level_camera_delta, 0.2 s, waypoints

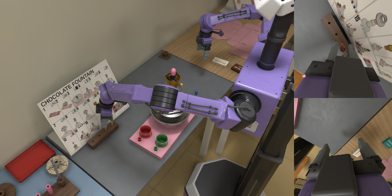R 326 945 1326, 0 100 0, -20 0 98, 94. L -215 1023 860, -20 98 -4, -16 1 99, 33. Base. Camera 1116, 0 71 71, 100 0 0

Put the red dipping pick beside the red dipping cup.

R501500500500498500501 L501500500500501500467 B500500500
